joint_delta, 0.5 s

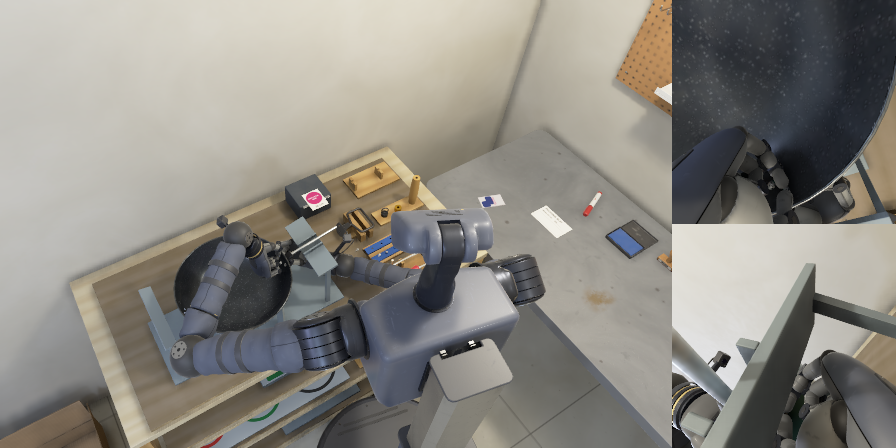R joints 31 -5 -54 51 163 -47 -34, 488 216 176, -38 82 44, 91 41 3, 0, tips 17 36 106, 19 54 108, 6 44 67, -10 42 60, -22 40 54. L joints 36 56 -36 111 83 -87 155, 484 211 179, 29 -81 -51, 31 -42 85, 0, tips 17 -36 106, 19 -54 108, 7 -44 65, -9 -40 58, -21 -41 53. Torso joints 729. Base. Camera -417 386 1478, 58 -22 -78, -33 -94 2

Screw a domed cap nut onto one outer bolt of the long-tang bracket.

R499501499504500503500500t502503499i501496498m500501499r500500498l501501499 L316623505666117867254500t500497499i500504498m500500501r499498499l500499499
